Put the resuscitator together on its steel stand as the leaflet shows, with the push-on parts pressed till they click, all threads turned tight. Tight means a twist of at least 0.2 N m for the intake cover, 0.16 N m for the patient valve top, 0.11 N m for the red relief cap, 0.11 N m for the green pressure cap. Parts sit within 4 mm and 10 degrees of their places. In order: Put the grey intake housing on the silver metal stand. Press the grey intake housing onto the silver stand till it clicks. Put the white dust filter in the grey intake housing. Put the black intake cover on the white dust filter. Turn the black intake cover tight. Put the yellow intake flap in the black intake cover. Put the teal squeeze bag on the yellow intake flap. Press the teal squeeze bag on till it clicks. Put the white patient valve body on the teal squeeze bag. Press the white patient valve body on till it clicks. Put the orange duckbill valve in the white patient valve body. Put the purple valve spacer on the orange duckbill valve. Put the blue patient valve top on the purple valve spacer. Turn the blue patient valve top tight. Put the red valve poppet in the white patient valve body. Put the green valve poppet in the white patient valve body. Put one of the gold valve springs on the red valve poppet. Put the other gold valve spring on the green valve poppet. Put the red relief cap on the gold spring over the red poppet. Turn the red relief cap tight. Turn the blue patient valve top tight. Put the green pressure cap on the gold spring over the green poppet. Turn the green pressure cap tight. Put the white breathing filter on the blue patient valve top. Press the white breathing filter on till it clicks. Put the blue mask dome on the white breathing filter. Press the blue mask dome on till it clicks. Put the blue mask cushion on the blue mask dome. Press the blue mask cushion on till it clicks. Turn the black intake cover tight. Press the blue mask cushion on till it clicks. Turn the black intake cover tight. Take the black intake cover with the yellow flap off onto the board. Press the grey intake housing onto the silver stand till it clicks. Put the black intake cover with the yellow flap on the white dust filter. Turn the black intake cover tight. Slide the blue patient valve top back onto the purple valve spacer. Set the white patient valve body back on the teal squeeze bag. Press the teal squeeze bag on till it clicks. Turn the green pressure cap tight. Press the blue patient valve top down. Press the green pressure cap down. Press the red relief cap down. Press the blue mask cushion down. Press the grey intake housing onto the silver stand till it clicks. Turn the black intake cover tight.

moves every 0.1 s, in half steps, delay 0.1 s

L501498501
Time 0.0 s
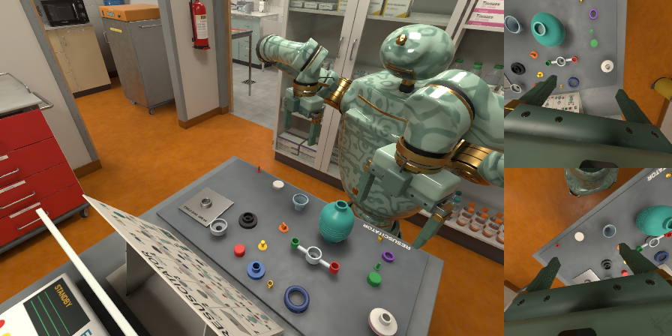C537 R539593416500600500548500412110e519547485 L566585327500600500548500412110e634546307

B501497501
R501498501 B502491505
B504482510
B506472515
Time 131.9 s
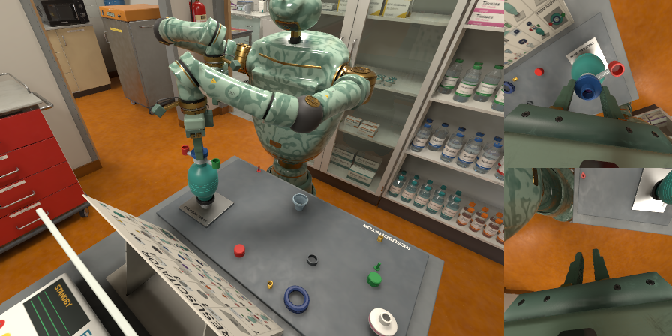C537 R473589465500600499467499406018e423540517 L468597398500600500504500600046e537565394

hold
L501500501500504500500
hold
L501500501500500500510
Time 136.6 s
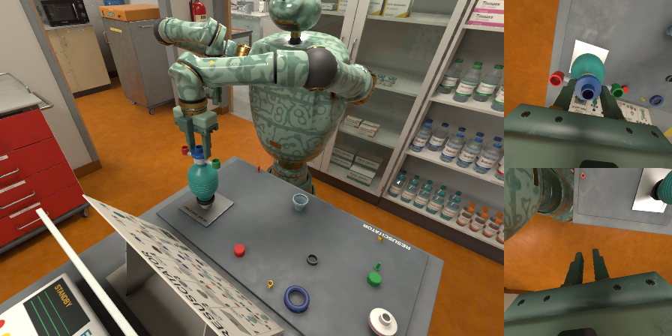C537 R473589465500600499467499406018e423540517 L468597397500600500583500444046e541539398

hold
L501498501500528500500
L501498501500558500496
L500498500500586500509
L501500501500604500500
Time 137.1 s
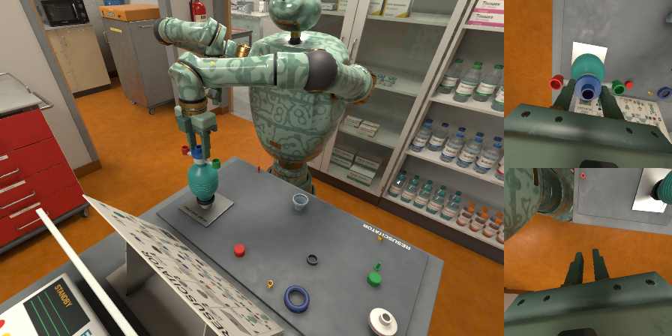C537 R473589465500600499467499406018e423540517 L468597397500600500564500423046e541542396

L501500501500610500500
L501500501500614500500
L500500500500614500500
L501500501499614499500
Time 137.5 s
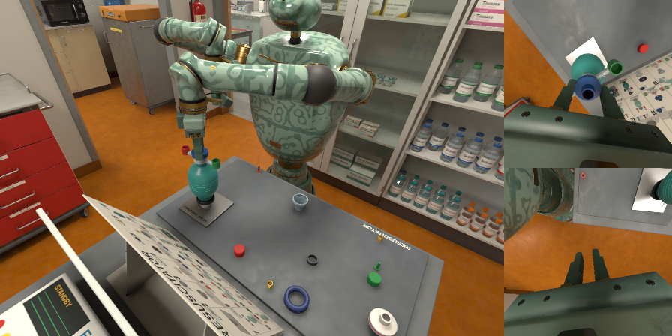C537 R473589465500600499467499406018e423540517 L468597397500600500489500401046e540549394

L501500501499614499500
L501500501500614500500
L501500501501614499500
L501500501501614499500
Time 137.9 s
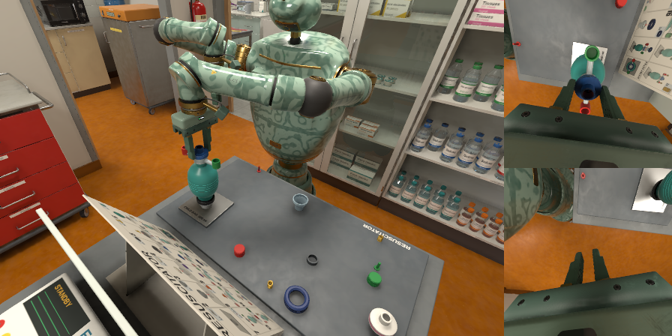C537 R473589465500600499467499406018e423540517 L468597397500600500420500440046e539556393

L501500501500614500500
L501500501500612500500
L501500501500614500500
L501500501500614500500
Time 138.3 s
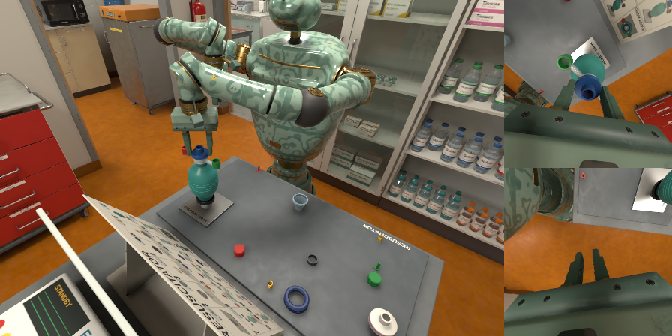C537 R473589465500600499467499406018e423540517 L468597397500600500402500518046e538562393

L501500501499614499500
L501500501499614499500e493514507
L501500501501614499500e497502503
L501502501501614499500e500498500
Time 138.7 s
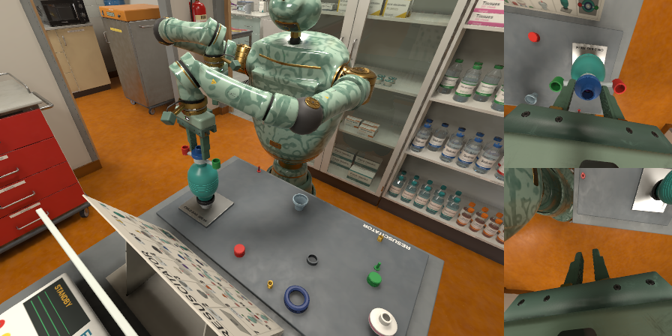C537 R473589465500600499467499406018e423540517 L468597397500600499446500584046e537566394

L501502501500614500500e503498497
L501500501500606500500
L501500501501568499500e501502501
L501500501501526499500
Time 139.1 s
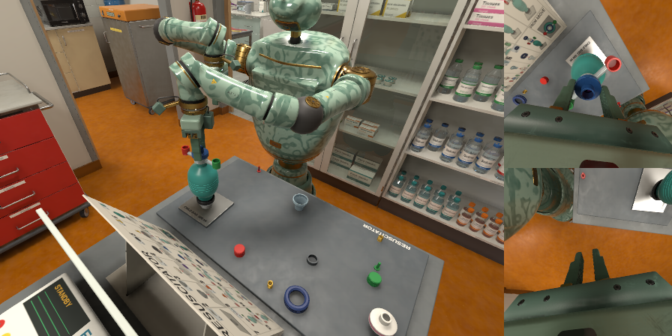C537 R473589465500600499467499406018e423540517 L468597398500600499520501598046e536566395

hold
L501500501500500500500
hold
L501500501500500500510
